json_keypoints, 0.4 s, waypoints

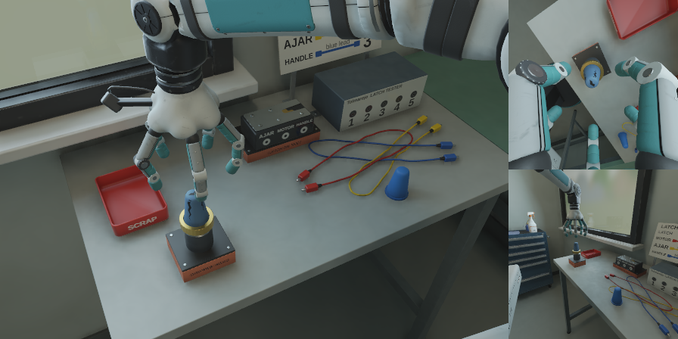R 495 337 222, 0 -1 -100, 31 -95 0, 103, tips 0 -60 147, 57 -19 147, 35 48 147, -35 48 147, -57 -19 147. Base. Camera -30 404 702, 69 -22 -69, -31 -95 0
{"arm": {"points": [495.0, 338.1, 341.6, 476.0, 396.1, 221.3, 513.6, 278.8, 221.8], "thumb": [0.0, -60.1, 146.6], "index": [56.9, -18.6, 146.8], "middle": [34.9, 48.0, 146.9], "ring": [-34.9, 48.0, 146.9], "little": [-56.9, -18.5, 146.8]}, "base": [0.0, 0.0, 0.000]}

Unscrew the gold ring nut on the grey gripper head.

{"arm": {"points": [495.2, 343.4, 313.6, 508.6, 404.0, 193.7, 480.9, 283.5, 193.4], "index": [56.8, -18.9, 146.9], "middle": [35.1, 48.5, 147.0], "ring": [-35.1, 48.5, 147.0], "little": [-56.9, -18.9, 146.9]}, "base": [0.5, 0.4, 0.000]}
